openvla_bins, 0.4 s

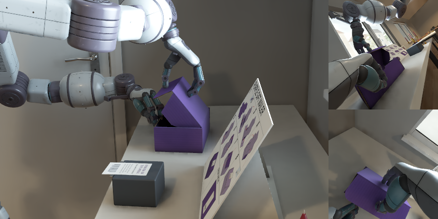R 48 -76 1565, -25 92 31, 95 29 -8, 66, tips 22 15 153, 30 100 155, 6 103 154. L -32 43 1670, 42 85 -33, -40 49 77, 0, tips 21 -52 153, 30 -67 155, 6 -63 154. Base. Camera 543, -4 -96 -27

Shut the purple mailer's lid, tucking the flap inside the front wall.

124 137 131 122 138 93 95 128 131 128 128 124 128 128 125 128 128 128 128 128 128 128 0 128 128 128 128 128 128 128 128 128 128 128 128
